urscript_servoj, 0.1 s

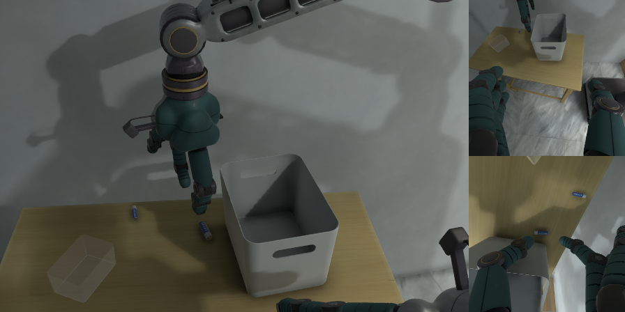R joints 5 67 -9 38 -12 72 74, 923 -346 115, 1 0 -100, 18 -98 1, 62, tips 0 -47 232, 37 161 209, 0 44 235, -37 161 209. L joints 13 38 -3 91 39 59 -37, 750 138 243, 11 -76 -64, -99 -8 -7, 202, tips 0 120 232, 37 -117 234, 0 -117 234, -37 -117 234. Torso joints 44. Camera 1027 523 810, -18 -80 -57, -97 23 -1
servoj([0.0918, 1.1632, -0.1637, 0.6693, -0.2085, 1.2523, 1.2995]) # right
rq_move(176) # right
set_thumb([0.000, -0.047, 0.232]) # right
set_index([0.037, 0.161, 0.209]) # right
set_middle([0.000, 0.044, 0.235]) # right
set_ring([-0.037, 0.161, 0.209]) # right
servoj([0.2276, 0.6711, -0.0510, 1.5872, 0.6788, 1.0286, -0.6467]) # left
rq_move(0) # left
set_thumb([0.000, 0.120, 0.232]) # left
set_index([0.037, -0.117, 0.234]) # left
set_middle([0.000, -0.117, 0.234]) # left
set_ring([-0.037, -0.117, 0.234]) # left
set_torso([0.044])

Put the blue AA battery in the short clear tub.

servoj([0.0865, 1.1668, -0.1672, 0.6860, -0.2109, 1.2356, 1.3042]) # right
rq_move(174) # right
set_thumb([0.000, -0.048, 0.232]) # right
set_index([0.037, 0.165, 0.206]) # right
set_middle([0.000, 0.045, 0.235]) # right
set_ring([-0.037, 0.165, 0.206]) # right
servoj([0.2277, 0.6724, -0.0506, 1.5855, 0.6783, 1.0308, -0.6463]) # left
